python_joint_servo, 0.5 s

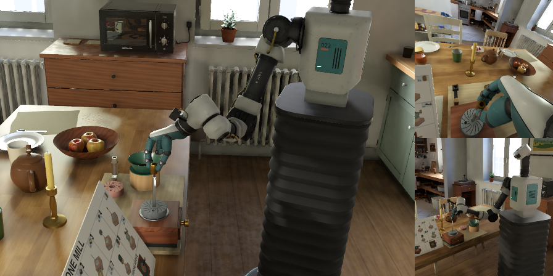R joints 18 14 97 -29 -103 100, 462 -431 255, 35 -10 -93, -27 -96 1, 13, tips 15 31 124, 24 59 126, 7 59 126, -10 42 57, -22 41 52. Torso joints 458. Base. Camera 1574 87 902, -87 -28 -41, -33 94 4
arm.servo_j([0.312, 0.237, 1.694, -0.507, -1.794, 1.748])
arm.gripper.move(0.013)
arm.move_thumb(0.015, 0.031, 0.124)
arm.move_index(0.024, 0.059, 0.126)
arm.move_middle(0.007, 0.059, 0.126)
arm.move_ring(-0.010, 0.042, 0.057)
arm.move_little(-0.022, 0.041, 0.052)
torso.move(0.458)
base.move(0.000, 0.000, 0.000)

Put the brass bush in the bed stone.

arm.servo_j([0.286, 0.235, 1.679, -0.504, -1.755, 1.778])
arm.gripper.move(0.000)
arm.move_thumb(0.016, 0.040, 0.122)
arm.move_index(0.023, 0.054, 0.124)
arm.move_middle(0.006, 0.056, 0.125)
arm.move_little(-0.021, 0.041, 0.052)
